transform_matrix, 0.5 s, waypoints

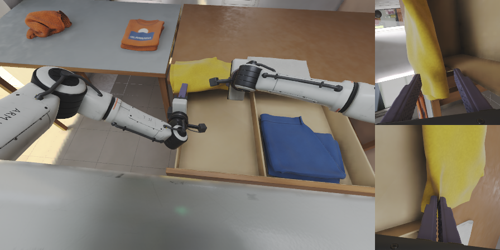R 642 -121 171, 67 0 -74, 74 1 67, 4. L 592 65 140, 95 0 -31, -31 0 -95, 62. Base. Head 6 60. Camera 136 7 669, 50 5 -87, 10 -100 0
right matrix: -0.009 0.742 0.671 0.642 1.000 0.008 0.004 -0.121 -0.003 0.671 -0.742 0.171; gripper: 0.004
left matrix: -0.003 -0.306 0.952 0.592 -1.000 0.002 -0.003 0.065 -0.001 -0.952 -0.306 0.140; gripper: 0.062
base: 0.000 0.000 0.000
head: 0.098 1.050

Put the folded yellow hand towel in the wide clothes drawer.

right matrix: -0.009 0.740 0.673 0.643 1.000 0.009 0.004 -0.121 -0.003 0.673 -0.740 0.172; gripper: 0.000
left matrix: -0.003 -0.297 0.955 0.634 -1.000 0.001 -0.003 0.069 0.000 -0.955 -0.297 0.139; gripper: 0.050
